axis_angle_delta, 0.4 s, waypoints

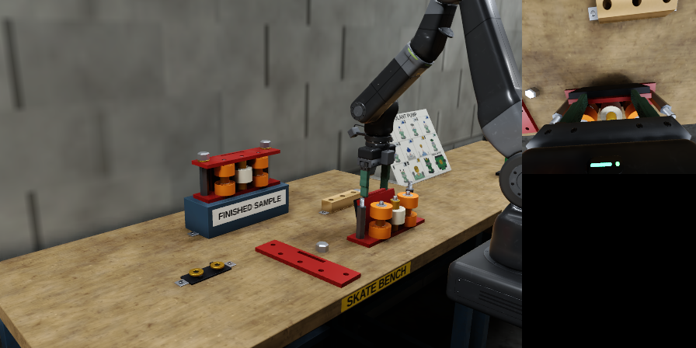R 482 -52 109, 1 0 -100, 0 -100 0, 80. Base. Camera -263 1031 504, 72 -64 -26, -67 -74 -1

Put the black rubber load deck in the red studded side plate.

position: -1.7 0.0 -0.2; rotation: 0.42 0.90 -0.13 0.5; gripper: 7.0
base: 0.0 0.0 0.0
